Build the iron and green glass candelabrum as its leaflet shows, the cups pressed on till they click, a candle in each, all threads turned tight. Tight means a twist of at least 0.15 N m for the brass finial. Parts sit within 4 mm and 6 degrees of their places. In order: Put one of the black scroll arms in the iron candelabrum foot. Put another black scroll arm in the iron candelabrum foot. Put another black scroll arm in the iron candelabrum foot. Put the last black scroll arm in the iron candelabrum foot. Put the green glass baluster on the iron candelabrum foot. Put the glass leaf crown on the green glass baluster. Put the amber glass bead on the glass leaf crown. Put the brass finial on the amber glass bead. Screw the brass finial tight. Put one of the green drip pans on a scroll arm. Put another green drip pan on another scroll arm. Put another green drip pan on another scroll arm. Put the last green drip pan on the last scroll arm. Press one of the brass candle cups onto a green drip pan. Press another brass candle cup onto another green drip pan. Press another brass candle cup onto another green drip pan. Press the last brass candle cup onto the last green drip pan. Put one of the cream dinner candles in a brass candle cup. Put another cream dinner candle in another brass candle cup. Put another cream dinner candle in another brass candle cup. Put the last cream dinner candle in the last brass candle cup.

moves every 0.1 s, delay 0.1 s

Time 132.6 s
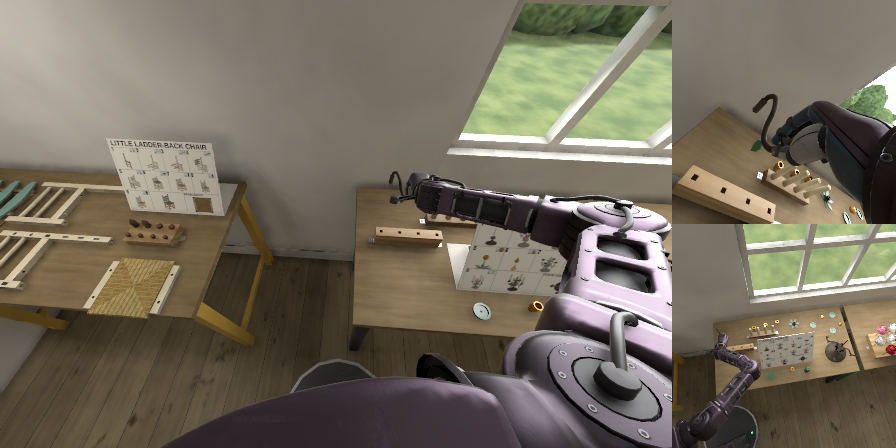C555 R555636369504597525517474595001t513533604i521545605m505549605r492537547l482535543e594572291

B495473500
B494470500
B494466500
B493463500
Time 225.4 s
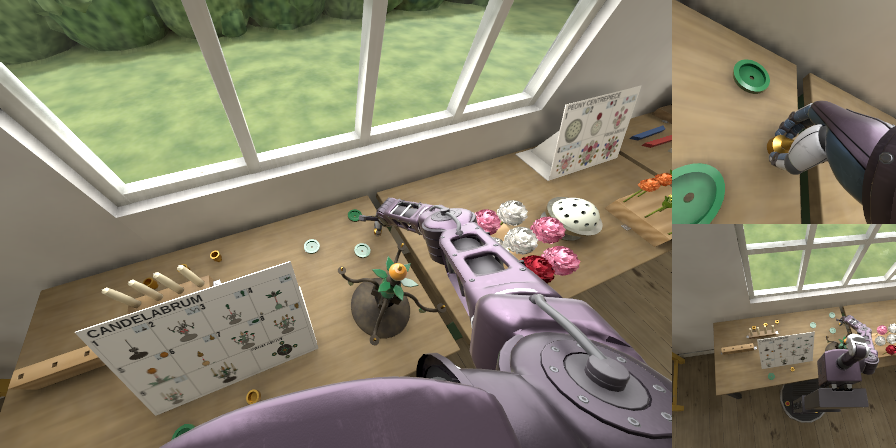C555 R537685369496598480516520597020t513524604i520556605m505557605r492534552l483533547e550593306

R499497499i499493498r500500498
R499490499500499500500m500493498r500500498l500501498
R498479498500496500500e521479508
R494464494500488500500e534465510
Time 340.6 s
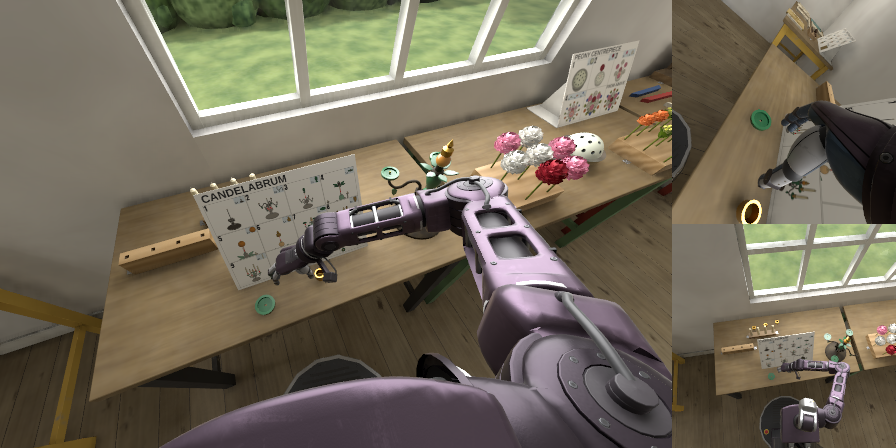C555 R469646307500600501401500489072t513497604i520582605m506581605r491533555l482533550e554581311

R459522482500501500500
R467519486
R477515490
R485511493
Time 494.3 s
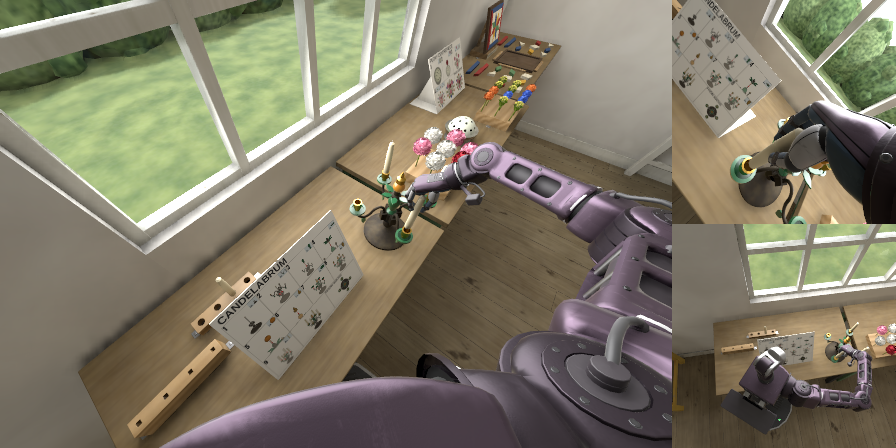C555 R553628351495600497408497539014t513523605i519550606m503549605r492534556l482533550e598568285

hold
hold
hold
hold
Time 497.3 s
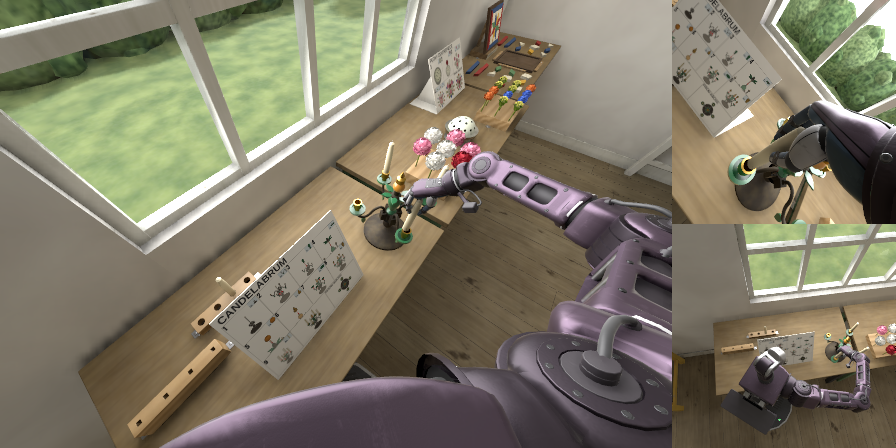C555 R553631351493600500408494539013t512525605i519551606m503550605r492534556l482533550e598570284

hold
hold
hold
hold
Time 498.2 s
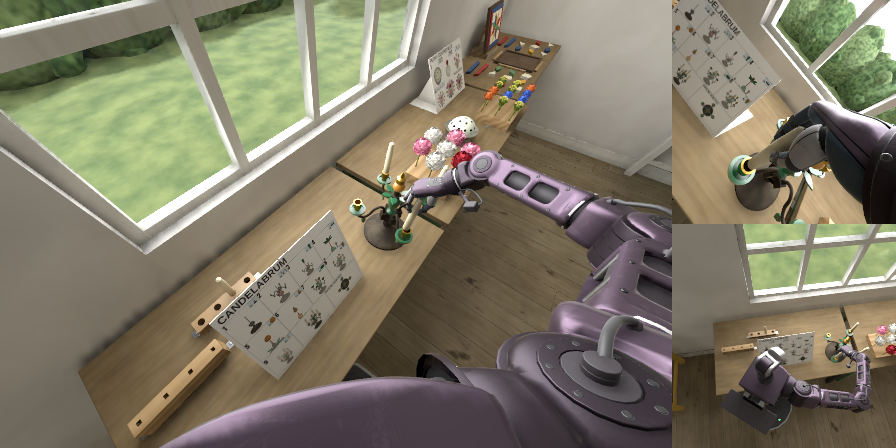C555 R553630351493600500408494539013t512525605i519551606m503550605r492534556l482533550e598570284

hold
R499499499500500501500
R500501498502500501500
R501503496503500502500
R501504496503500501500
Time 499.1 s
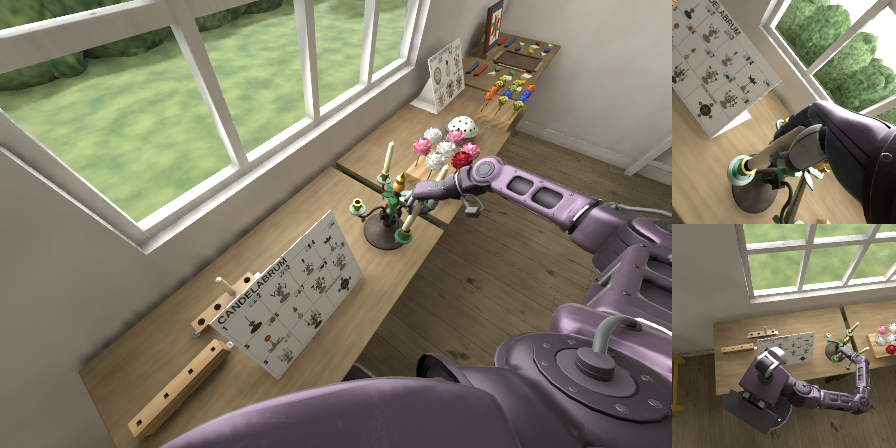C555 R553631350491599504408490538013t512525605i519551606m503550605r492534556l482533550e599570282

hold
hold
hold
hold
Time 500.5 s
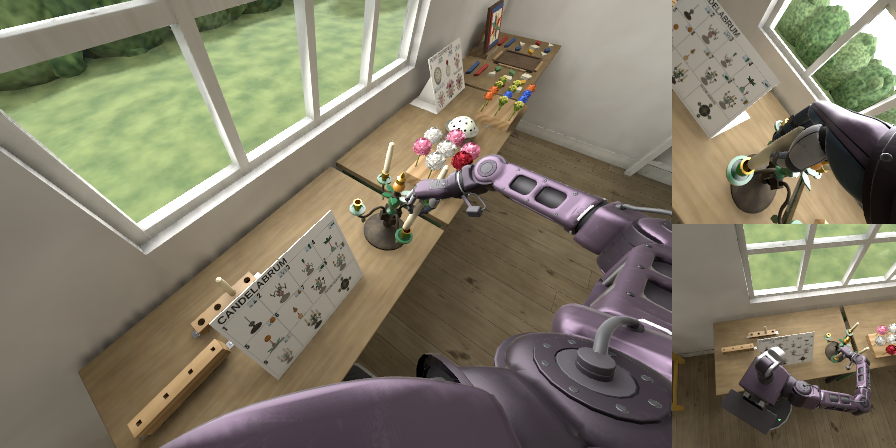C555 R554630350491599504408490538013t512525605i519551606m503550605r492534556l482533550e600570282

R500505501499500501500
R500505501
R499499499500500500500
R499499499
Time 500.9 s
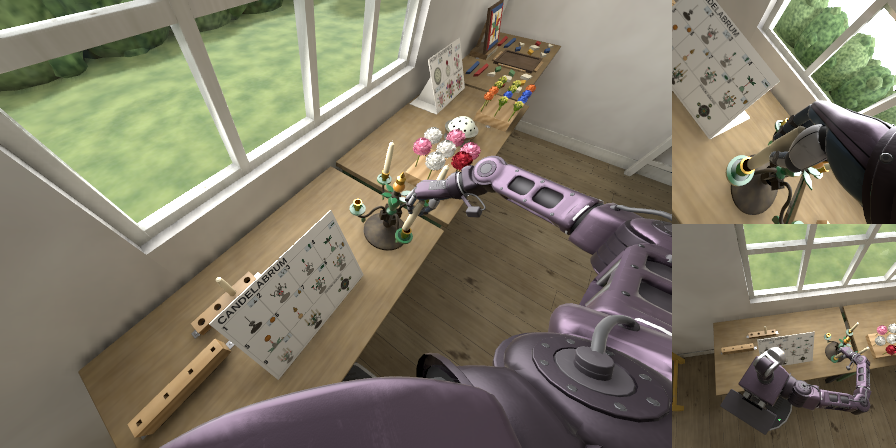C555 R554631351489599504408489538013t512525605i519551606m503550605r492534556l482533550e599571283

hold
hold
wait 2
R499497499
R500495500
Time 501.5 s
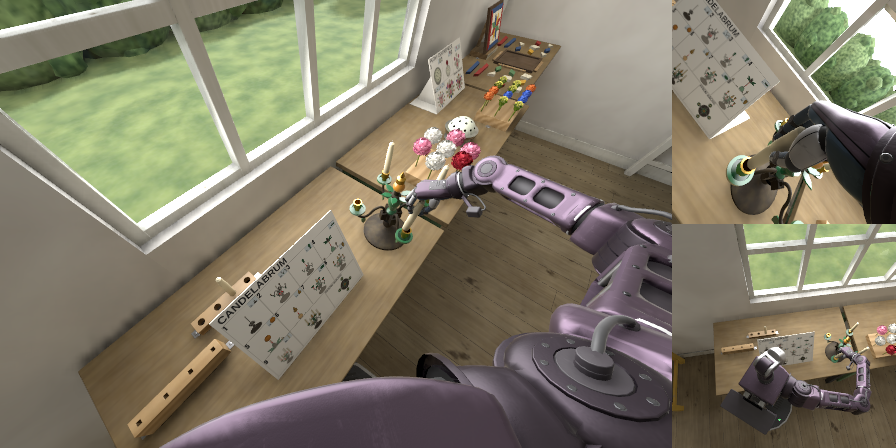C555 R554631350489599504408489538013t512525605i519551606m503550605r492534556l482533550e600571282

R500495500
hold
hold
hold
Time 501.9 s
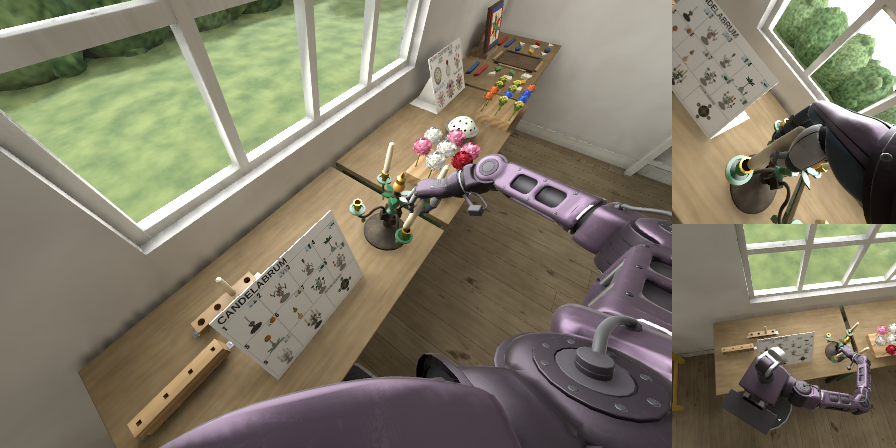C555 R554630350489599504408489538013t512525605i519551606m503550605r492534556l482533550e600570282

R498500499
R497502498501500500500
R496504497502500500500
R497505497503500500500
R497505498
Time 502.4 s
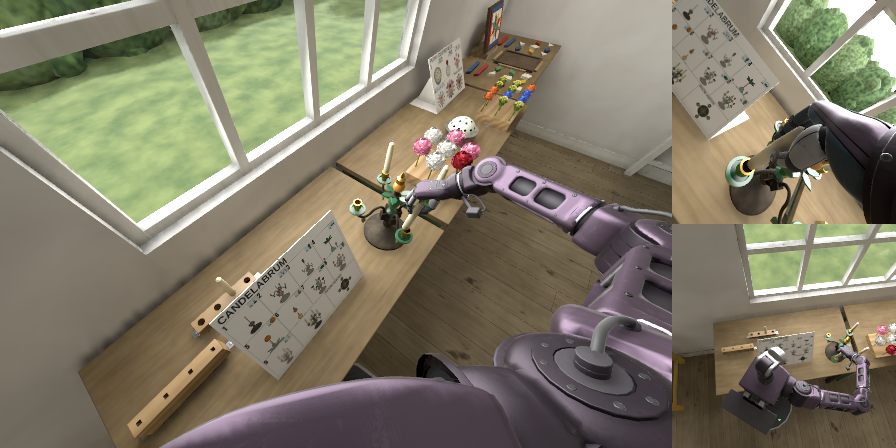C555 R553631350489599505408488538013t512525605i519551606m503550605r492534556l482533550e600570281

R499499499500500500500
hold
R499499500
hold
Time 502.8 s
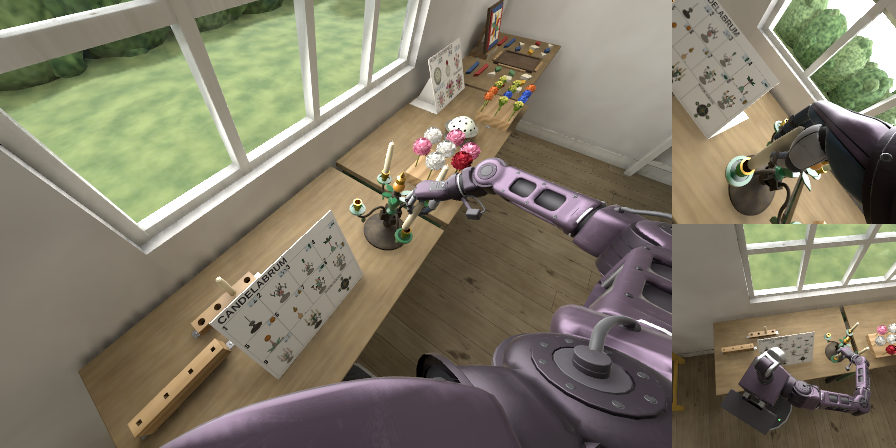C555 R554631350489599506408488538013t512525605i519551606m503550605r492534556l482533550e600570281

hold
hold
R498499499
R498497499
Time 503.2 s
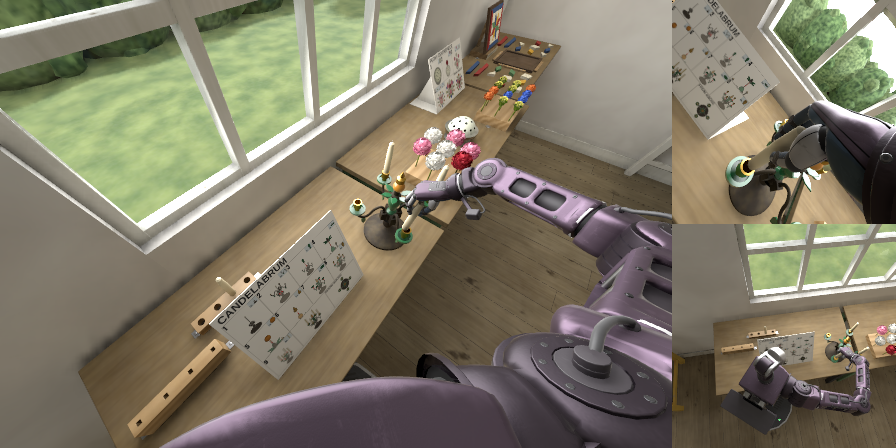C555 R553631350489599506408488538013t512525605i519551606m503550605r492534556l482533550e600570281

R498495499
R499496499501500500500
hold
R499499499
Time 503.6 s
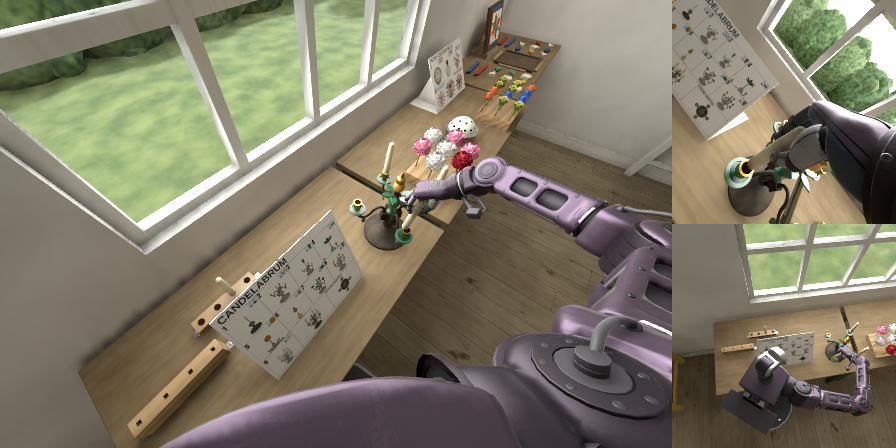C555 R553630350489599507408487538013t512525605i519551606m503550605r492534556l482533550e600570281

hold
hold
R499500500500500501500
R500502501500500502500
R501505501500500503500
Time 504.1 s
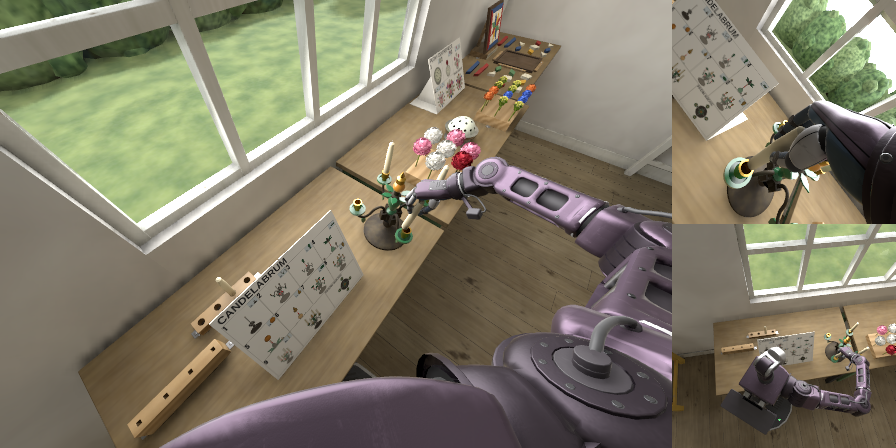C555 R553630350488599507408487538013t512525605i519551606m503550605r492534556l482533550e600570281

R500506500
R499506500
R499499499
hold
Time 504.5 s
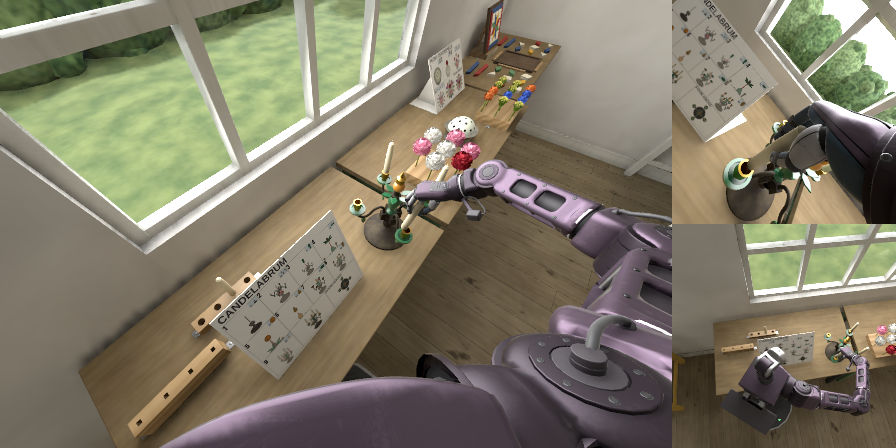C555 R553631351486599507409484538013t512525605i519551606m503550605r492534556l482533550e600571281

hold
hold
hold
hold
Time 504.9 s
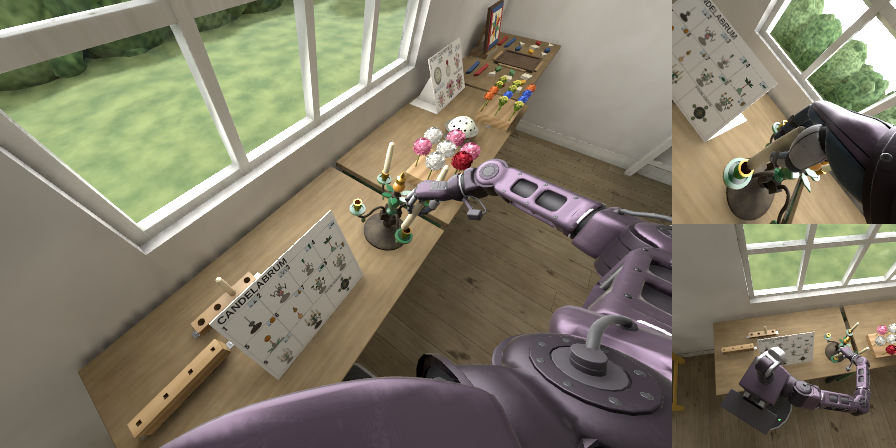C555 R554631350486599507409484538013t512525605i519551606m503550605r492534556l482533550e600571281

R499497499
R499495499
hold
hold
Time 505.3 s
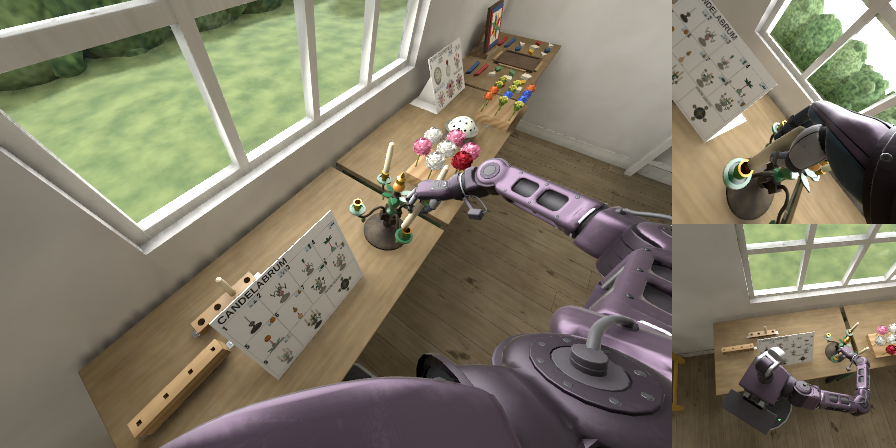C555 R554630350486599507409485538013t512525605i519551606m503550605r492534556l482533550e600571281

hold
R499493499
R499488499
R499485499
R499488499
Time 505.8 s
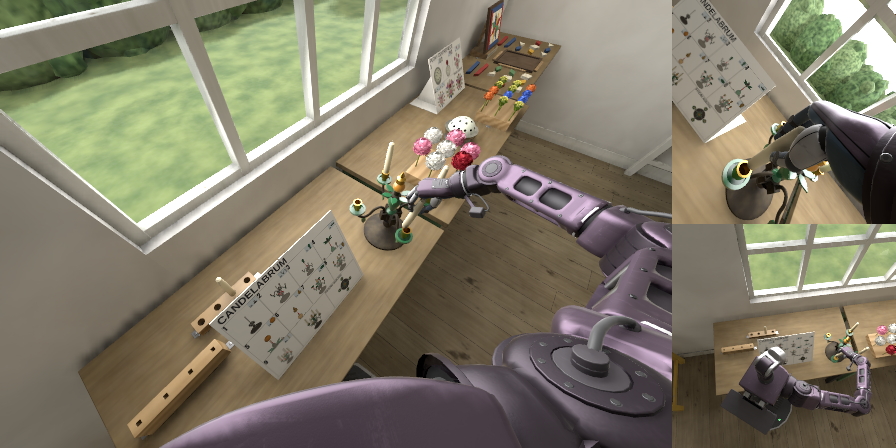C555 R554628350486599507409485538013t512525605i519551606m503550605r492534556l482533550e601570280

R499492499
hold
hold
hold
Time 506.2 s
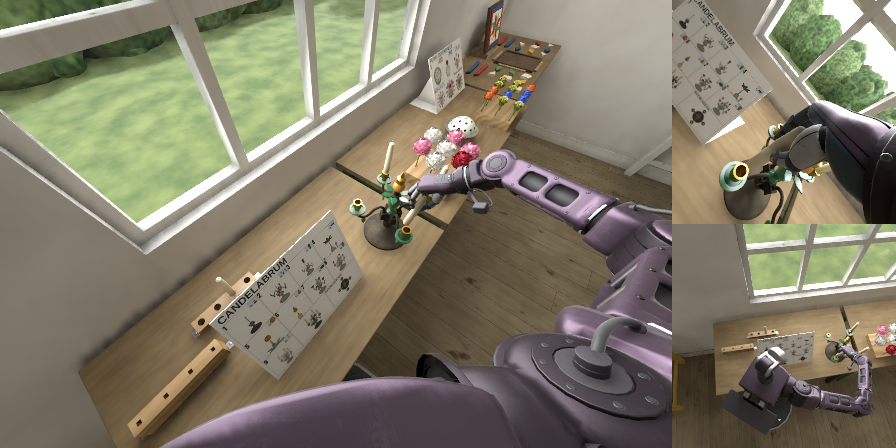C555 R554625350486599507409485538013t512525605i519551606m503550605r492534556l482533550e601568280

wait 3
R498504500497500497500
R497508501494500495500
R496510502492500493500
R497510501494500494500
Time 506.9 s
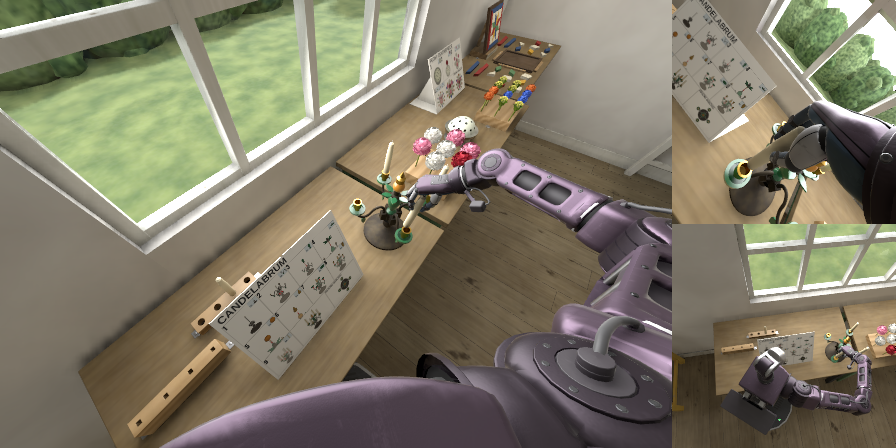C555 R553627350490599502408490539013t512525605i519551606m503550605r492534556l482533550e600569282

R498506500496500496500
hold
hold
hold
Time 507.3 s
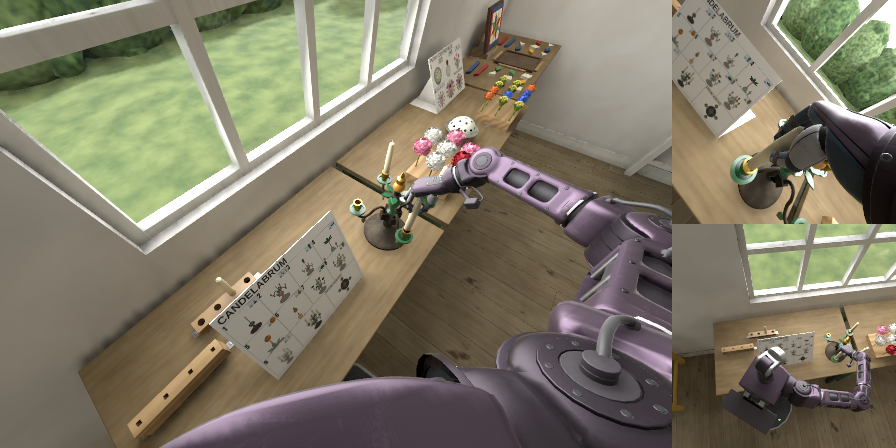C555 R553629350494600497408496539013t512525605i519551606m503550605r492534556l482533550e598570284

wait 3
R499501499
R499503499501500500500
R499505499
R499505499
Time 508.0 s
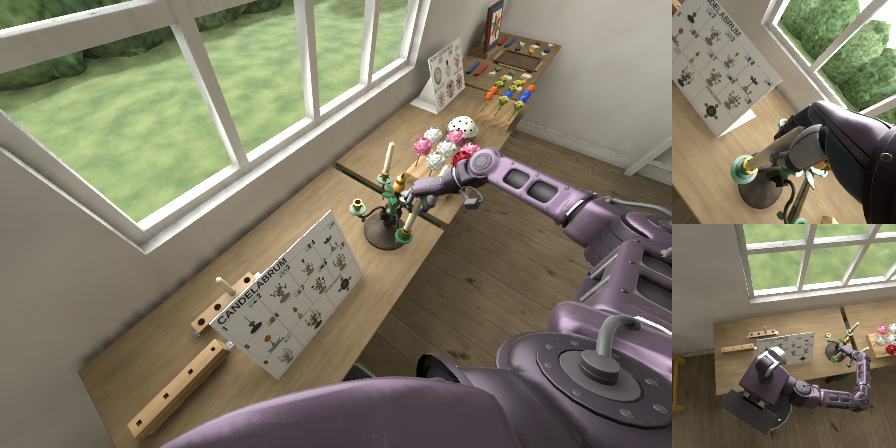C555 R553630350494600497408496539013t512525605i519551606m503550605r492534556l482533550e598571284

R499505499
R499505499
R498505499
R498505499
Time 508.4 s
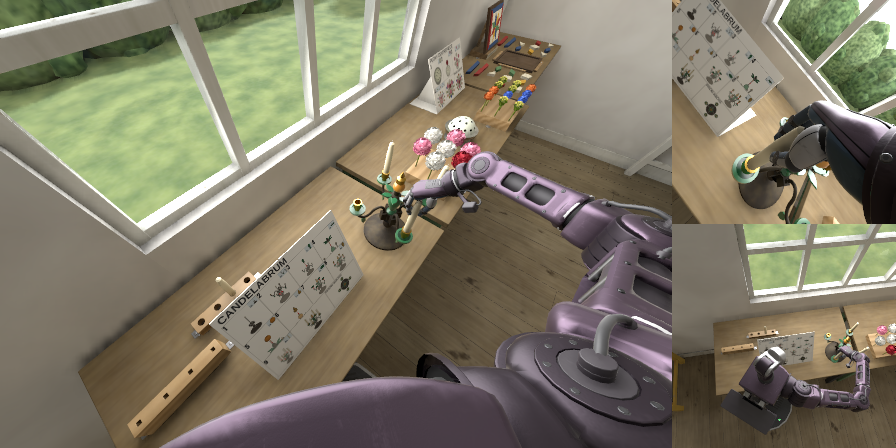C555 R553632350494600498408496539013t512525605i519551606m503550605r492534556l482533550e598571284

R498506499
R499506499
R499505500
R499505500
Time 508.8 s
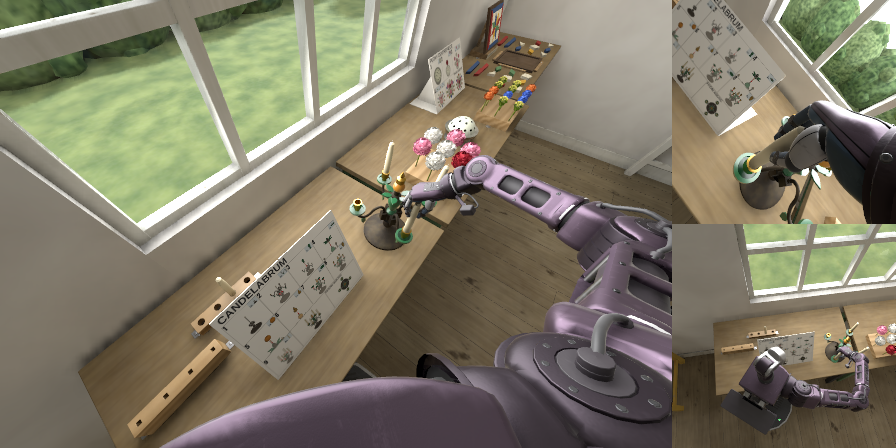C555 R553635350494600498408496539013t512525605i519551606m503550605r492534556l482533550e597573285

R499505500
R499505499
R499505499
R499505499
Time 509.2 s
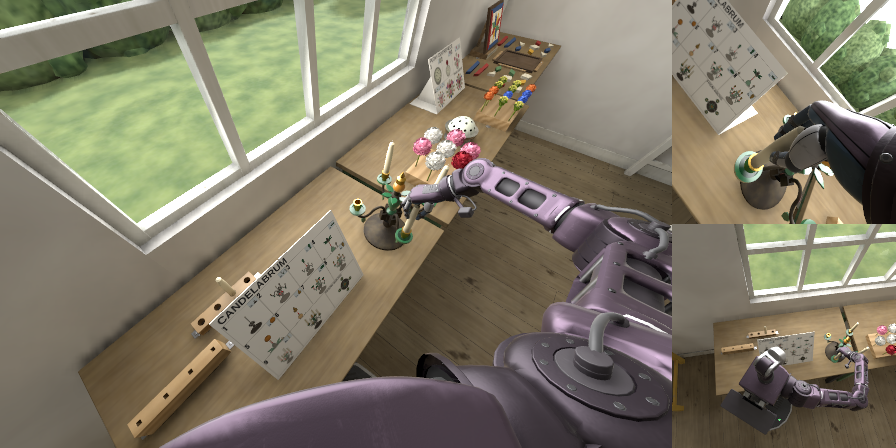C555 R553637351494600498408496539013t512525605i519551606m503550605r492534556l482533550e596574285

R499499499
hold
hold
hold
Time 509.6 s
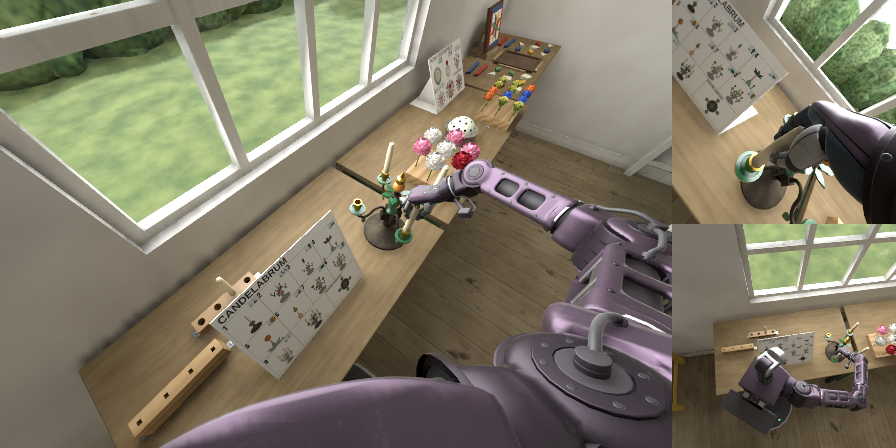C555 R553637351494600498408496539013t512525605i519551606m503550605r492534556l482533550e596574285

hold
hold
Rt498503500i499493498m500493497
R499499499t499501500i500497499m500497499
R499493499t500501500i500501500m500501500
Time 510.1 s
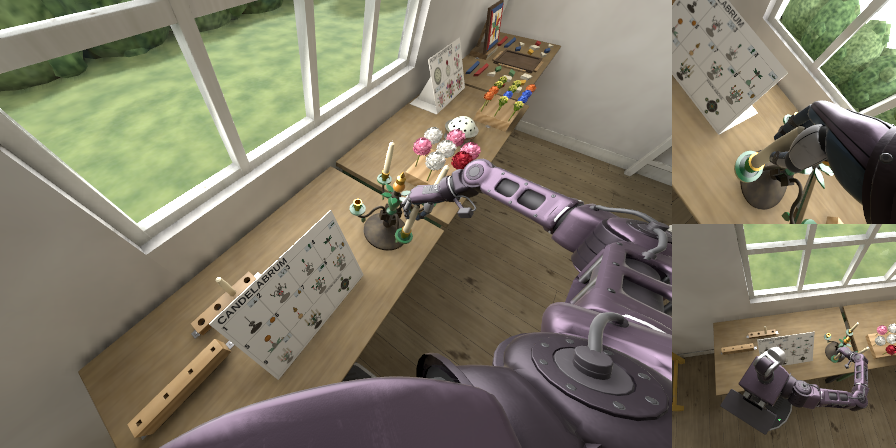C555 R553637351494600498408496539014t512524605i519551606m503550605r492534556l482533550e596574285

R499485499t501500499i500504500m500504500
R499475499t501498499i500506500m500505500
R499469499t501489499i500514499m500513500
R499468499t501491499i500511499m501511500
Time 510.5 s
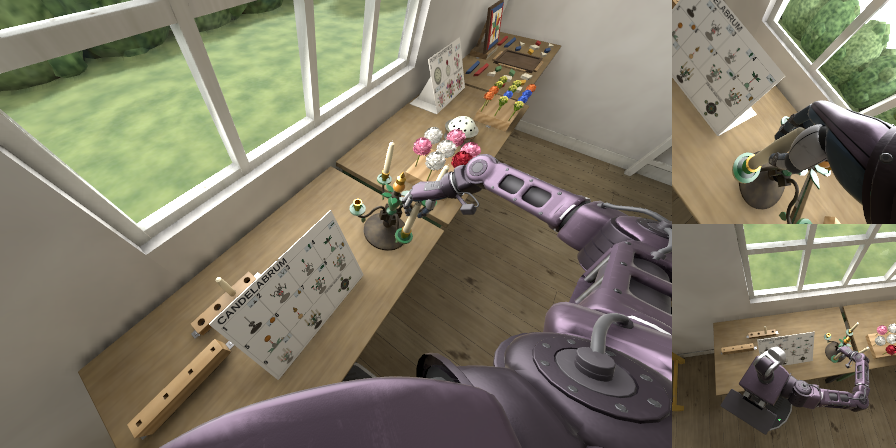C555 R553632350494600498408496539019t512522605i519554606m503553605r492534556l482533550e598572284

R499470499t500495500i501506500m502507500
R499477499
R499483500
R499491500
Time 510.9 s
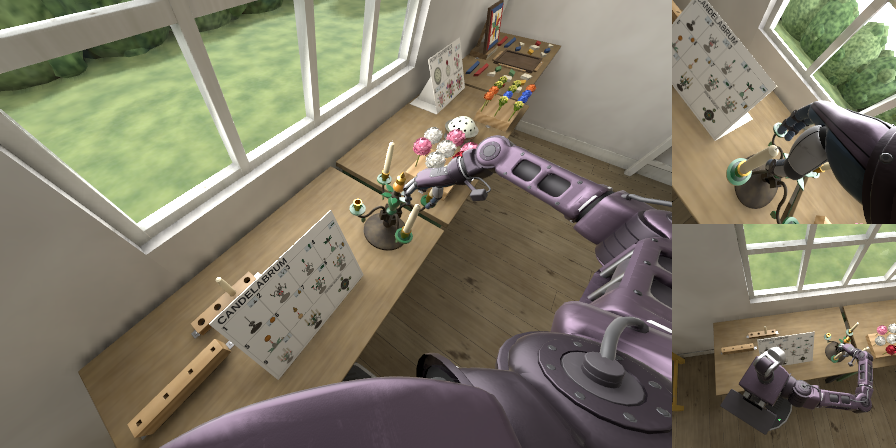C555 R553621350494600498408496539037t512514604i520564606m505563605r492534556l482533550e599568283

hold
hold
hold
R490494497500499500500
R480488495500498499500
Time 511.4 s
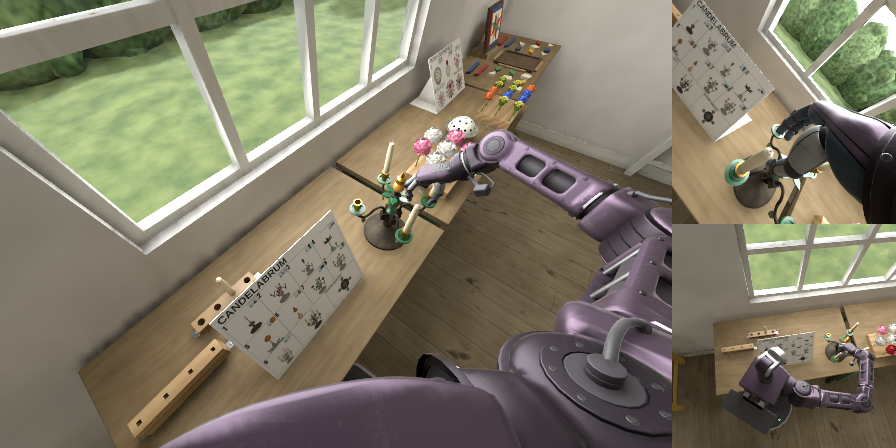C555 R553619351494600498408496539037t512515605i520564606m505563605r492534556l482533550e600567283

R464485491501495498500
R453486489501493498500
R450489488501492498500e489500515
R456494490501493499500
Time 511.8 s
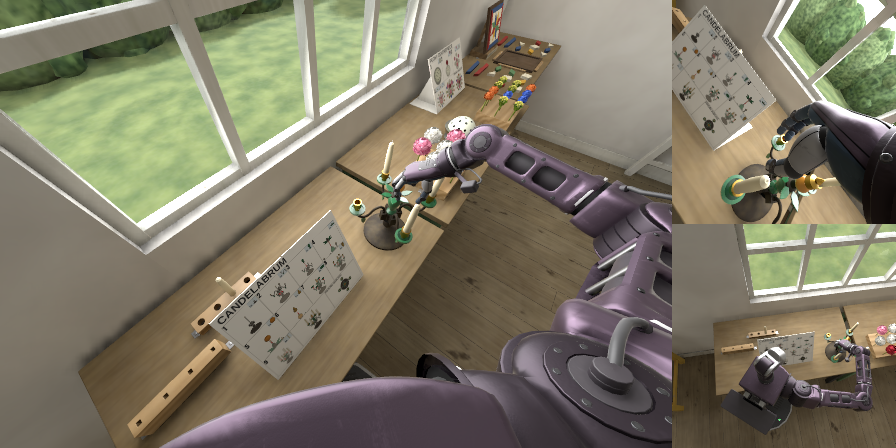C555 R542614348496600498406497534037t512515605i520564606m505563605r492534556l482533550e598567286

R467500492
R478504495500498500500
R489503496500499500500
hold
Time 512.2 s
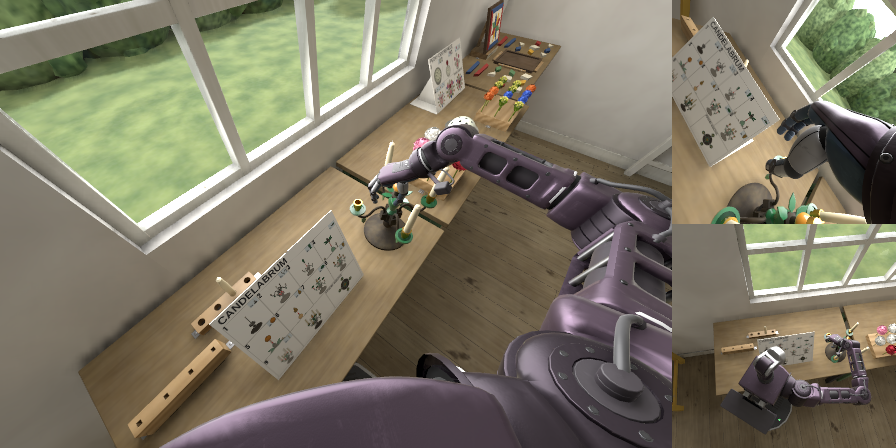C555 R529614345498600499404498528036t512515605i520564606m505563605r492534556l482533550e594568291

hold
R499500499
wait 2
B500500501
B500500508
